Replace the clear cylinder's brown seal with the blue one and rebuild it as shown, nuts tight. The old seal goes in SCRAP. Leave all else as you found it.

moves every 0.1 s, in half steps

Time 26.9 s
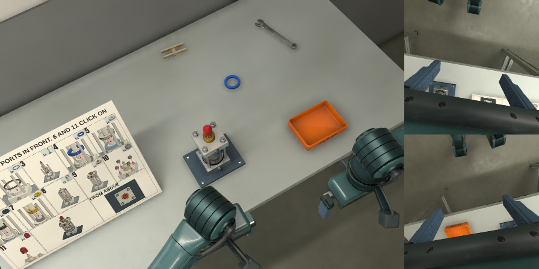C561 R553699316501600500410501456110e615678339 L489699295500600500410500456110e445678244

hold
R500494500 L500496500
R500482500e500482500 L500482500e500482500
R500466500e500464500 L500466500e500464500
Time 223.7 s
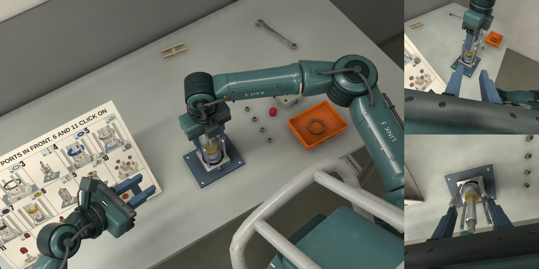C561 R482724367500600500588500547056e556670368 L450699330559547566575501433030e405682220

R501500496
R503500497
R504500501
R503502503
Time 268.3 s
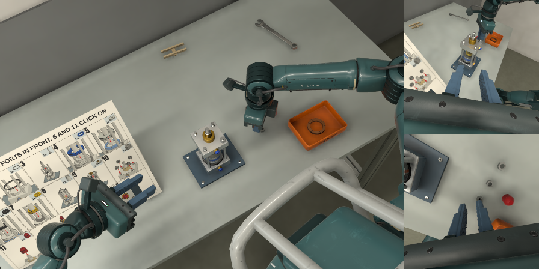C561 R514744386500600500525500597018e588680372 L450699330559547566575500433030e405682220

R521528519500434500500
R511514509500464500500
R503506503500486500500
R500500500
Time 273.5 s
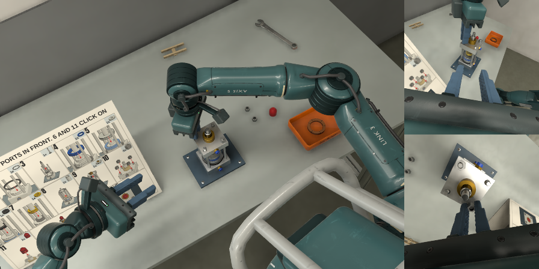C561 R473719369500600500472500404012e548671364 L450699330559547566575501433030e405682220

hold
hold
hold
R500502500500508500500
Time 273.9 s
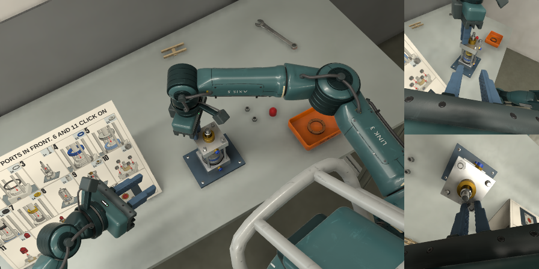C561 R473719369500600500471500404012e548672364 L450699330559547566575501433030e405682220

R500502500500550500500
R500502500500594500500
R498502501500618500500
R498502501498624501500
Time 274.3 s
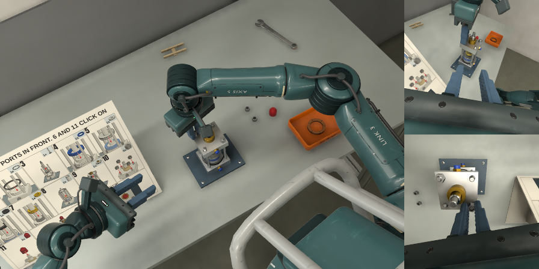C561 R473719369500600500419501442012e548671364 L450699330559547566575501433030e405682220

R498502501498626501500
R500502500498626501500
R500502500500624500500
R498502501500624500500
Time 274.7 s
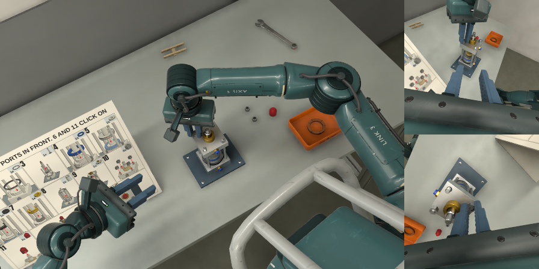C561 R473719369500600500404500528012e548670364 L450699330559547566575501433030e405682220

R498502501498624501500
R498502501498624501500
R500502500500626500500
R500502500500626500500e499486498
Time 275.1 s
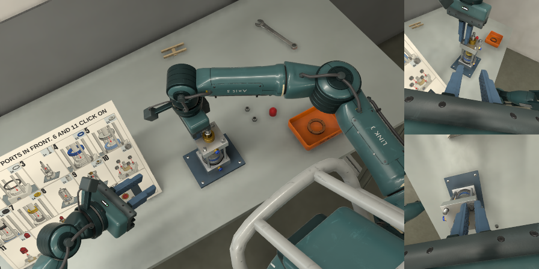C561 R473719369500600500452500587012e548669364 L450699330559547566575501433030e405682220

R500502500500624500500
R500502500500626500500
R500502500498624501500
R500502500498624501500
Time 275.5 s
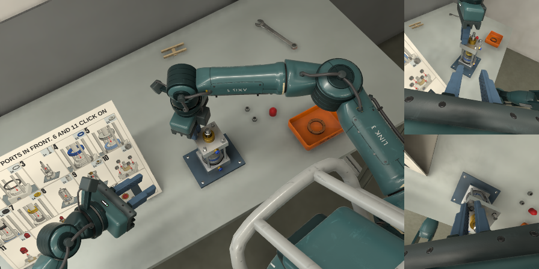C561 R473719369500600500548500588012e548667363 L450699330559547566575501433030e405682220

R500500500500624500500
R500500500500624500500
R500500500498624501500
R500500500498626501500
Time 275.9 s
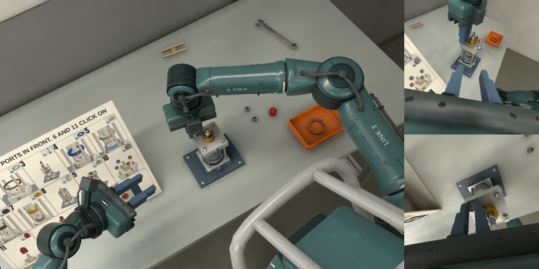C561 R473719369500600500596500529012e548665363 L450699330559547566575501433030e405682220

R500500500498624501500
R500500500498622501500
R500500500498624501500
R500500500500624500500
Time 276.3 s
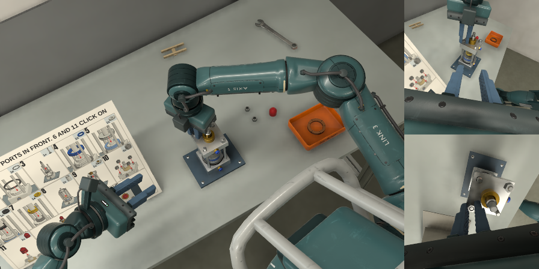C561 R473719369500600500576500435012e548663363 L450699330559547566575501433030e405682220

R500500500500624500500e500480494
R500500500498618501500
R498500501498576501500
hold
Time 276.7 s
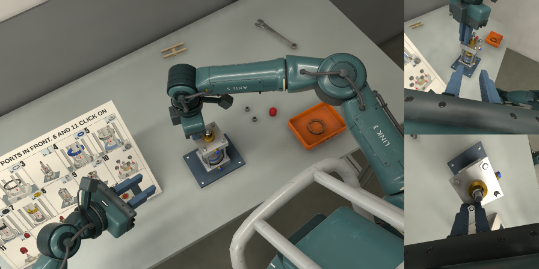C561 R474719369500600500519500402012e548660362 L450699330559547566575501433030e405682220

hold
R498500501500500500500
hold
R498500501500500500515
R498500501500500500506
hold
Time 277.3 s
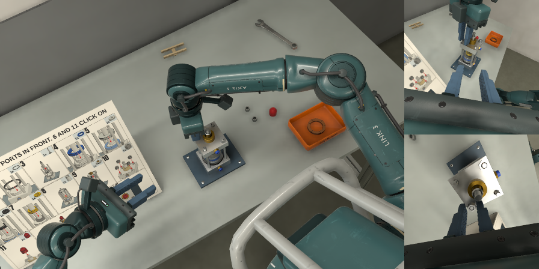C561 R473719369500600500519500402024e548660362 L450699330559547566575501433030e405682220

hold
R502498499500496500500
R500486500500480500500
R500476500502458499500
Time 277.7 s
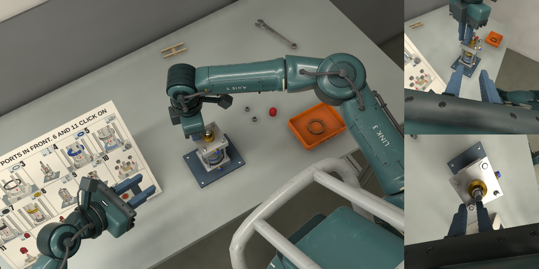C561 R473718369500600500524500403018e548660362 L450699330559547566575501433030e405682220

R500482500502428499500
R500494500500402500500
R500500500500390500500
R500500500502386499500
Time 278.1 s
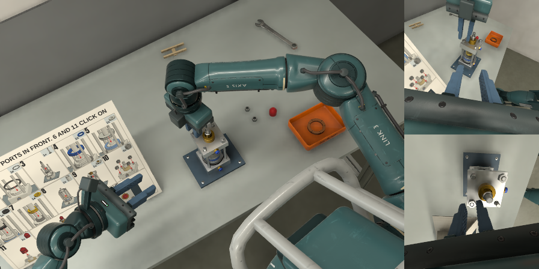C561 R473716369500600500570500428018e548661362 L450699330559547566575501433030e405682220

R500502500502384499500
R500502500500384500500
R500500500500384500500
R500500500500386500500
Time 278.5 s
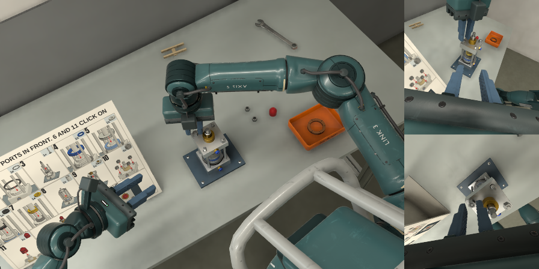C561 R473716369500600500600500503018e548663363 L450699330559547566575501433030e405682220

R500500500502386499500
R500500500502386499500
R500500500500386500500
R500500500500386500500
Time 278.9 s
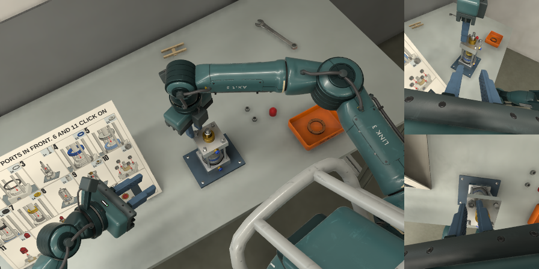C561 R473716369500600500566500575018e548666363 L450699330559547566575501433030e405682220

R500500500500386500500
R500500500503386501500
R500500500502386499500
R500500500500386500500
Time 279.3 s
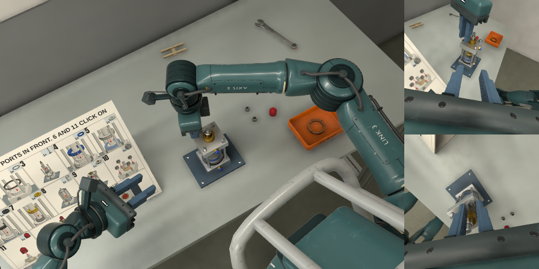C561 R473716369500600500480500598018e548667364 L450699330559547566575501433030e405682220

R500500500500386500500
R500502500500386500500
R500500500502386499500
R500500500502384499500
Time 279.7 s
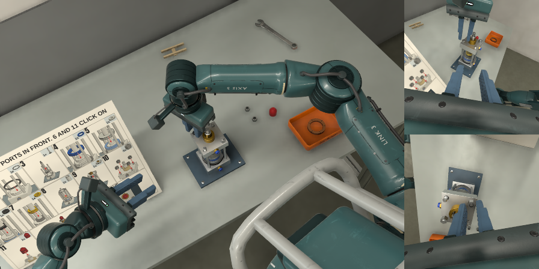C561 R473716369500600500421500561018e547669364 L450699330559547566575501433030e405682220

R500500500500384500500
R500500500500386500500
R500500500500386500500
R500502500502390499500
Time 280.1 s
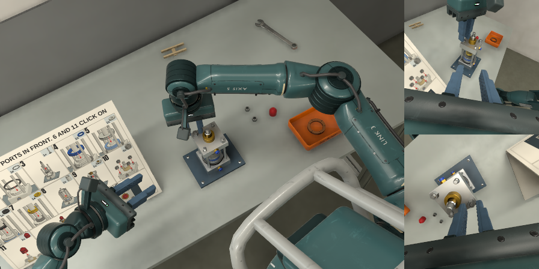C561 R473716369500600500404500473018e547670364 L450699330559547566575501433030e405682220

R500514500502416499500
R500522500500448500500
R500518500500476500500
R500508500500492500500
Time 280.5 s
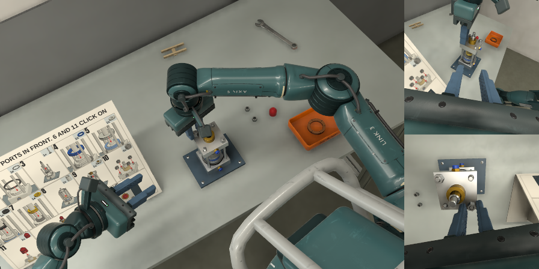C561 R473719369500600500424500435018e548672364 L450699330559547566575501433030e405682220

hold
hold
R500500500500500500482
hold
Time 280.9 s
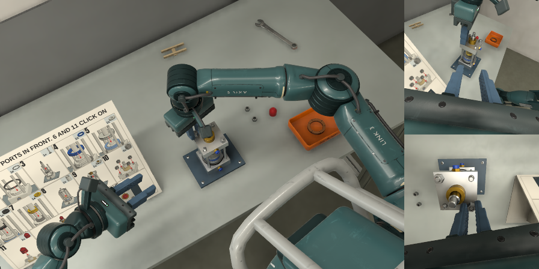C561 R473719369500600500425500434013e548672364 L450699330559547566575501433030e405682220

hold
hold
R500500500500508500500
R500500500500550500500
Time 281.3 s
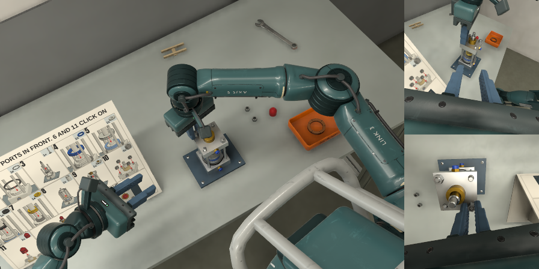C561 R473719369500600500421500438012e548672364 L450699330559547566575501433030e405682220

R500500500500594500500
R500500500498616501500e502488499
R500500500498620501500
R500500500498622501500
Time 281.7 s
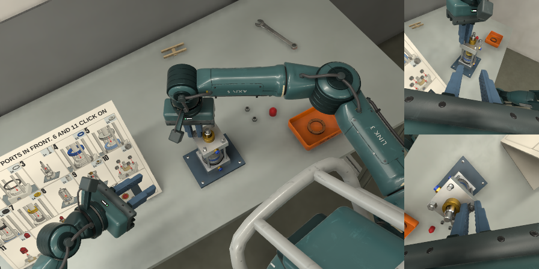C561 R473719369500600500401500516012e548670364 L450699330559547566575501433030e405681220

R500500500500622500500
R500500500500622500500
R500500500500620500500
R500500500498622501500
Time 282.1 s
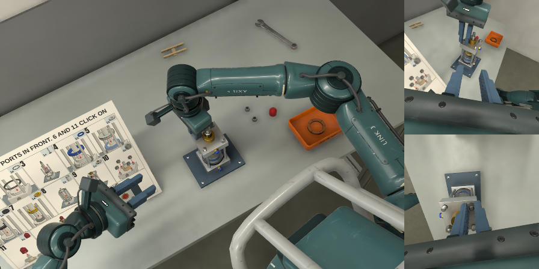C561 R473720369500600500449500586012e548669364 L450699330559547566575501433030e405681220

R498500501498622501500
R498500501500622500500
R498500501500622500500
R498500501500622500500
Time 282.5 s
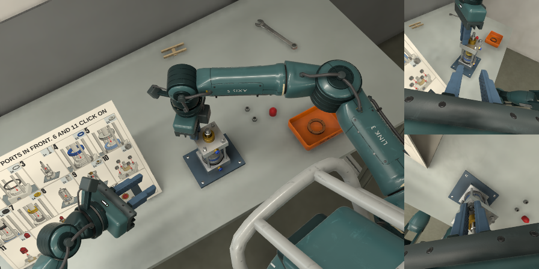C561 R473720369500600500533500594012e548668364 L450699330559547566575501433030e405681220

R498500501501622502500
R498500501501620502500
R498500501500620500500
R498500501498622501500
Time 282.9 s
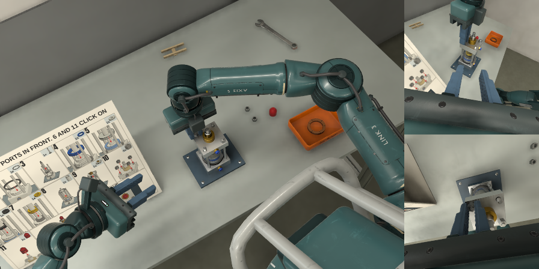C561 R473720369500600500593500536012e548667364 L450699330559547566575501433030e405681220

R498500501498622501500
R498500501498622501500e501484496
R498500501500622500500
R498500501500620500500
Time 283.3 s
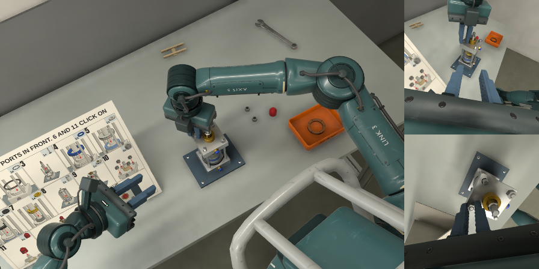C561 R473720369500600500592500461012e548664363 L450699330559547566575501433030e405682220

R500500500500622500500
R500500500500622500500
R500498500498614501500
R500498500498572501500
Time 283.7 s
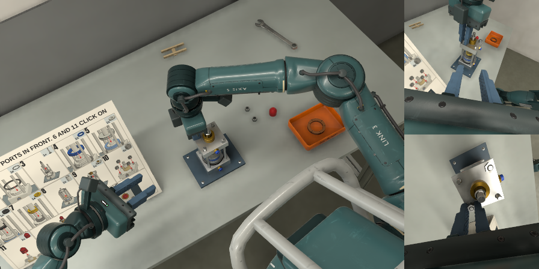C561 R473720369500600500531500405012e548662362 L450699330559547566575501433030e405682220

R500498500500530500500
hold
hold
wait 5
R500496500500500500514
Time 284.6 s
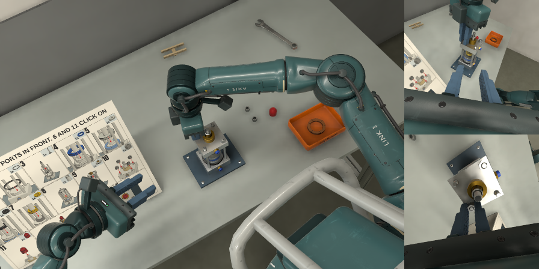C561 R473720369500600500519500402012e548662362 L450699330559547566575501433030e405682220

R500496500500500500506
hold
R500502500
R500494500500488500500
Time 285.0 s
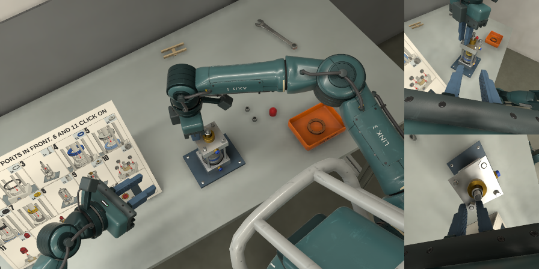C561 R473719369500600500519500402018e548661362 L450699330559547566575501433030e405682220

R500482500500470500500
R500476500500444500500
R500486500500414500500
R500498500502394499500
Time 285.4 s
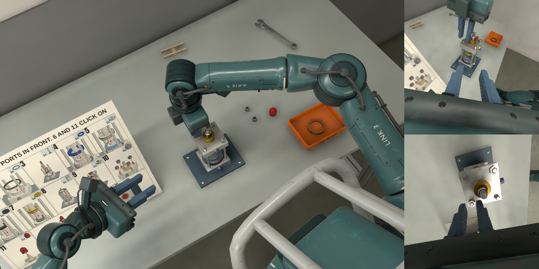C561 R473716369500600500554500416018e548661362 L450699330559547566575501433030e405682220

R500502500502386499500
R500500500502386499500
R500500500500386500500
R500500500500386500500
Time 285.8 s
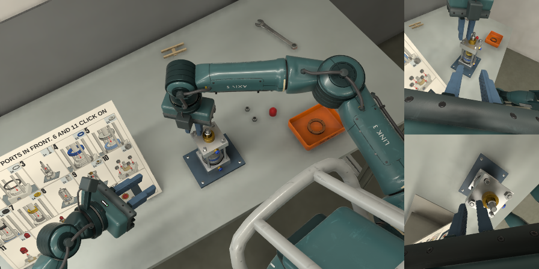C561 R473716369500600500596500472018e548664363 L450699330559547566575501433030e405682220

R500500500500384500500
R500500500502386499500
R500500500502386499500
R500502500500386500500
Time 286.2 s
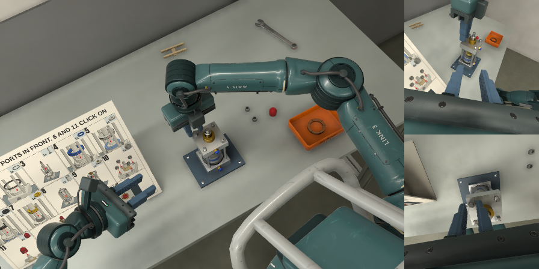C561 R473716369500600500580500560018e548666363 L450699330559547566575501433030e405682220

R500500500500386500500
R500500500502386499500
R500500500502384499500
R500500500500386500500
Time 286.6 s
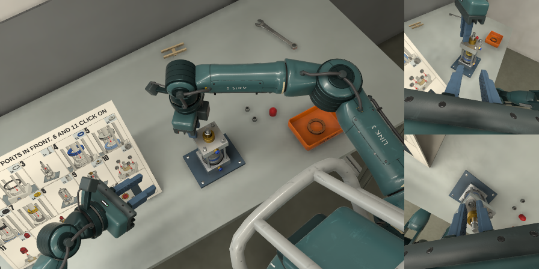C561 R473716369500600500521500598018e547667363 L450699330559547566575501433030e405682220

R500500500500386500500
R500500500500386500500
R500500500500386500500
R500500500500386500500
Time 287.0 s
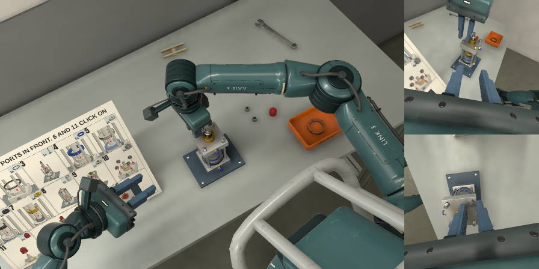C561 R473716369500600500435500576018e547669364 L450699330559547566575501433030e405682220

R500500500502384499500
R500500500502386499500
R500500500500386500500
R500500500500386500500
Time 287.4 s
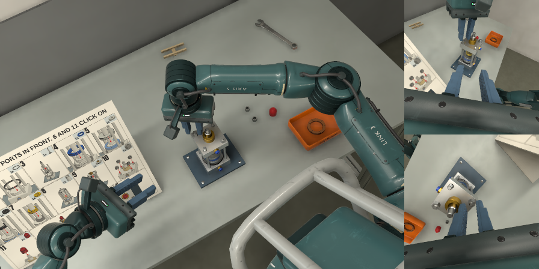C561 R473716369500600500400500504018e547670364 L450699330559547566575501433030e405682220

R500500500500384500500
R500508500500402500500
R500520500500432500500
R500524500500462500500
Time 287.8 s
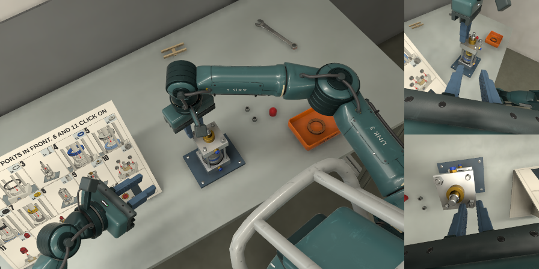C561 R473718369500600500420500440018e547672364 L450699330559547566575501433030e405682220

hold
hold
hold
R500500500500500500482
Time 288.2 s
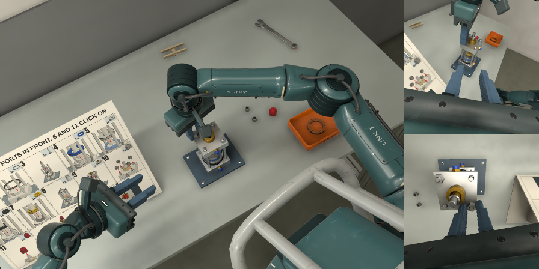C561 R473719369500600500424500435017e547673364 L450699330559547566575501433030e405682220

hold
hold
R500500500
R500500500500526500500
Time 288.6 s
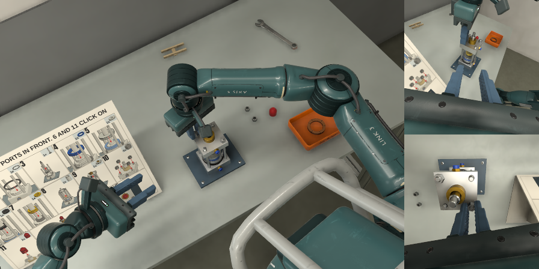C561 R473719369500600500424500435012e547673364 L450699330559547566575501433030e405682220

R500500500500572500500
R500500500500608500500
R500500500500620500500
R500500500500622500500e504488499
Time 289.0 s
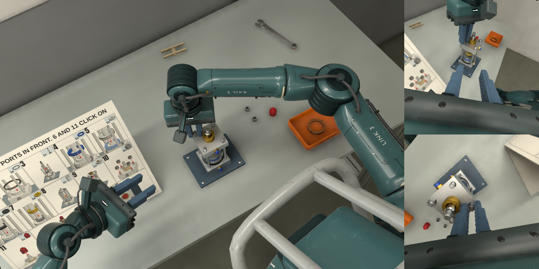C561 R473719369500600500400500494012e548672364 L450699330559547566575501433030e405682220

R500500500498622501500
R500500500498622501500
R500500500498622501500
R500500500500622500500
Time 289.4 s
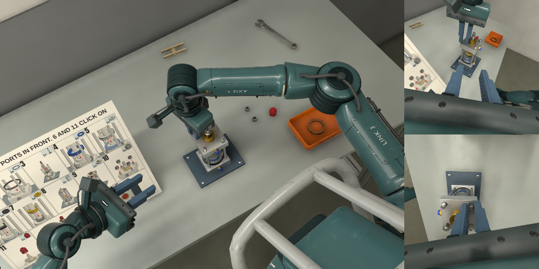C561 R473719369500600500440500580012e548670364 L450699330559547566575501433030e405682220

R500500500500622500500
R500500500500622500500
R500500500498622501500
R500500500498622501500
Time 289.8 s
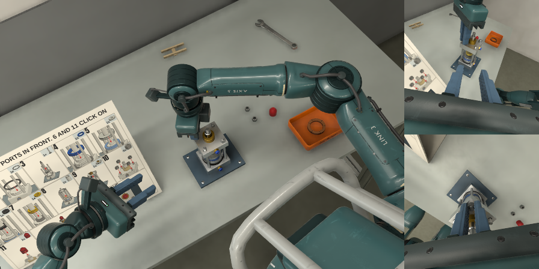C561 R473719369500600500522500597012e548669364 L450699330559547566575501433030e405682220

R500500500498622501500
R500500500500622500500
R498500501500622500500
R498500501500622500500
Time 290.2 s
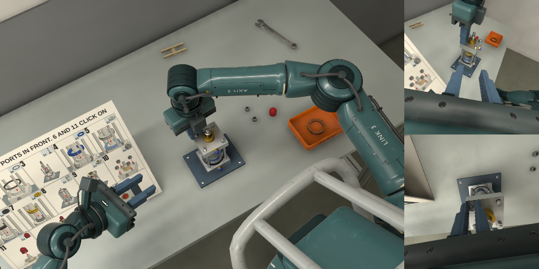C561 R473719369500600500584500555012e548668364 L450699330559547566575501433030e405682220

R500500500498622501500
R500500500498620501500
R500500500498620501500e501486497
R500500500500622500500
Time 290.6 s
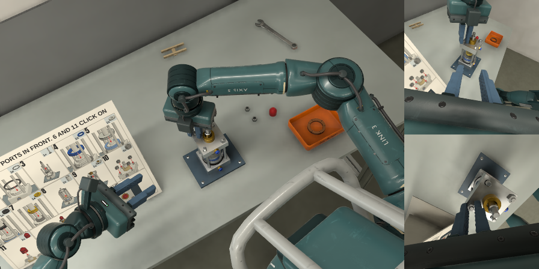C561 R473720369500600500592500461012e548666364 L450699330559547566575501433030e405682220

R500500500500622500500
R500500500498622501500
R500500500498622501500
R500500500498596501500
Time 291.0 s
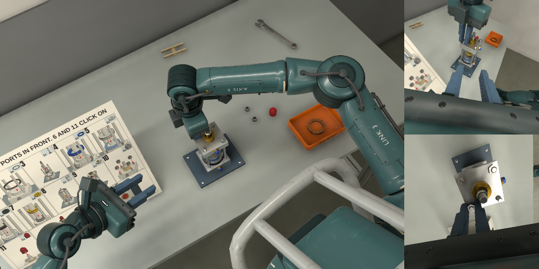C561 R473720369500600500530500405012e548664363 L450699330559547566575501433030e405682220

R500500500500548500500
R500500500500514500500
hold
hold
hold
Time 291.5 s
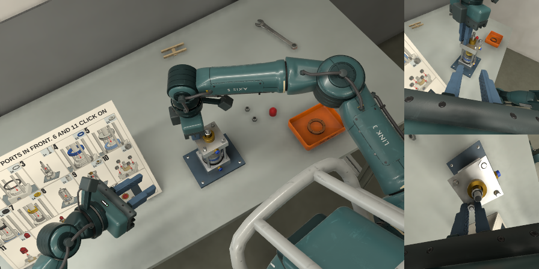C561 R473720369500600500518500402012e548663363 L450699330559547566575501433030e405682220

R500500500500500500514
R500500500500500500506
hold
hold
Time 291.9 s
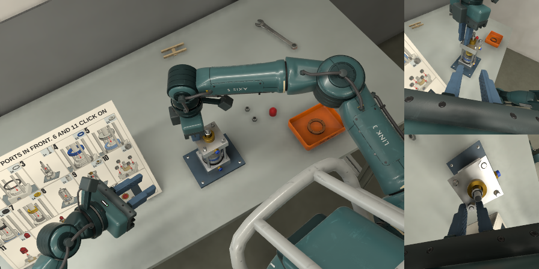C561 R473720369500600500518500402018e548663363 L450699330559547566575501433030e405682220

hold
hold
R500492500500488500500
R500478500500470500500
R500474500500442500500
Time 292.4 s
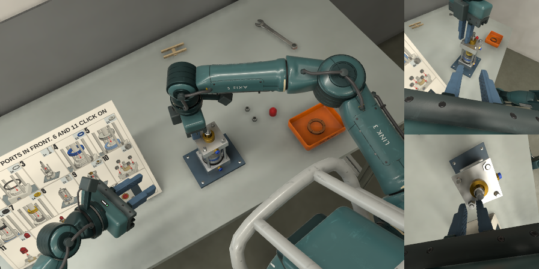C561 R473717369500600500532500405018e548663363 L450699330559547566575501433030e405682220

R500486500502412499500
R500496500502390499500
R500500500502384499500
R500500500500382500500
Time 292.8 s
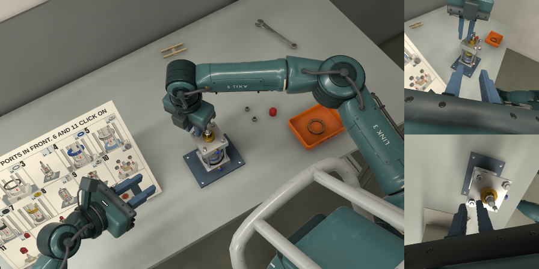C561 R473716369500600500584500446018e548664363 L450699330559547566575501433030e405682220

R500500500500382500500
R500500500502382499500
R500502500502384499500
R500502500502384499500
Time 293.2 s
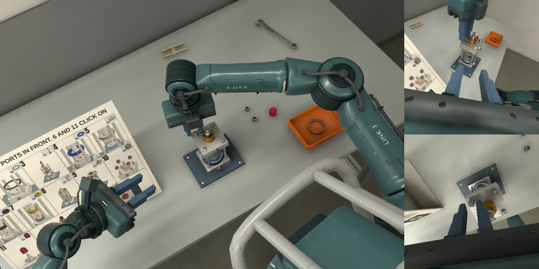C561 R473716369500600500593500536018e548666363 L450699330559547566575501433030e405682220

R500500500500382500500
R500498500500382500500
R500500500500382500500
R500508500503380501500
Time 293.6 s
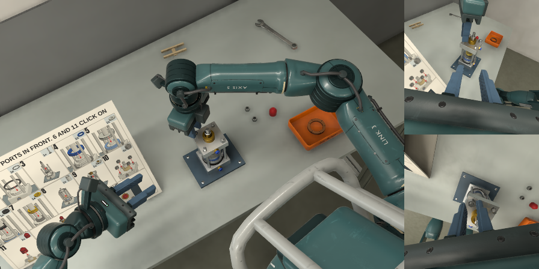C561 R473716369500600500534500594018e548668364 L450699330559547566575501433030e405682220

R500522500502380499500
R500524500500404500500
R498516501500450500500
hold
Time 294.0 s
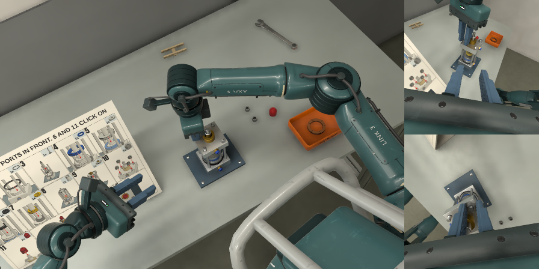C561 R473720369500600500481500598018e548671364 L450699330559547566575501433030e405682220

R500500500
hold
hold
R500500500500500500482
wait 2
